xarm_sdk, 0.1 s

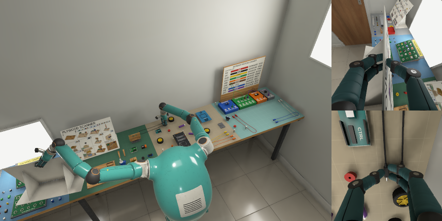R 655 -106 841, 3 0 -100, 100 4 3, 5, tips 0 -12 144, 12 10 146, -12 11 146. L 288 850 1216, 15 77 -62, 98 -18 2, 0, tips 0 5 145, 12 -11 145, -12 -7 145. Base. Camera -780 256 2305, 73 -20 -66, -33 -94 -8
right.set_servo_cartesian([655.2, -105.9, 840.8, 178.1, -0.2, 92.4])
right.set_gripper_position(36)
right.move_thumb(0.0, -12.1, 144.1)
right.move_index(11.5, 10.3, 146.0)
right.move_middle(-11.5, 10.5, 145.9)
left.set_servo_cartesian([287.8, 849.7, 1216.0, 178.5, -52.0, 80.7])
left.set_gripper_position(0)
left.move_thumb(0.0, 5.2, 144.5)
left.move_index(11.5, -10.5, 145.4)
left.move_middle(-11.5, -6.6, 145.3)
base.move(0.0, 0.0, 0.0)

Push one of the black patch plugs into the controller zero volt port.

right.set_servo_cartesian([655.2, -105.9, 878.8, 177.9, -0.2, 92.4])
right.set_gripper_position(0)
right.move_thumb(0.0, 17.9, 125.8)
right.move_index(11.5, -13.9, 132.6)
right.move_middle(-11.5, -13.6, 132.5)
left.set_servo_cartesian([287.3, 849.3, 1217.1, 178.5, -52.0, 80.7])
left.move_thumb(0.0, -20.7, 127.6)
left.move_index(11.5, 11.6, 134.1)
left.move_middle(-11.5, 20.6, 128.1)
base.move(0.0, -0.3, 0.0)
